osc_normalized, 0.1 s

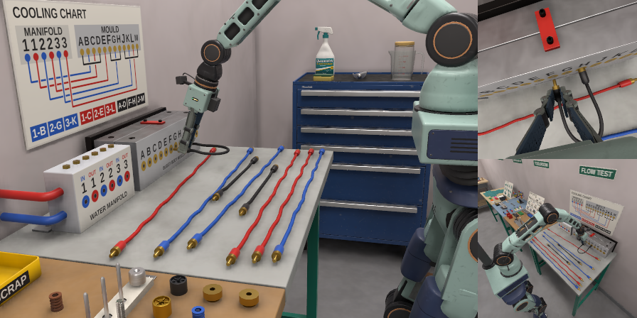R 703 -109 74, 38 -1 -93, -1 -100 1, 16. Base. Camera 185 1081 398, 28 -92 -28, -96 -28 -3

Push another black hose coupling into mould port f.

[0.008, -0.002, -0.007, 0.007, 0.018, -0.003, 1.00, 0.000, 0.000, 0.000]
